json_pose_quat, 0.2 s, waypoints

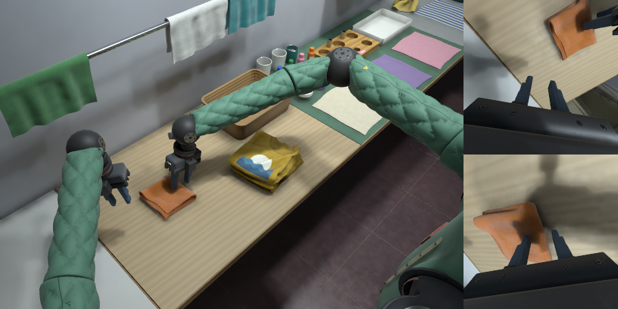R 846 124 34, 0 20 -98, 0 -98 -20, 43. L 831 343 151, -14 -16 -98, -66 -72 21, 33. Base. Camera 144 620 1027, 48 -51 -71, -71 -70 2
{"right": {"position": [0.846, 0.124, 0.034], "rotation": [0.103, -0.995, -0.001, -0.001], "gripper": 0.043}, "left": {"position": [0.831, 0.343, 0.151], "rotation": [0.099, 0.926, -0.362, -0.036], "gripper": 0.033}, "base": [0.000, 0.000, 0.000]}

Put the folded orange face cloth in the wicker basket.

{"right": {"position": [0.847, 0.124, 0.028], "rotation": [0.105, -0.994, 0.000, -0.001]}}
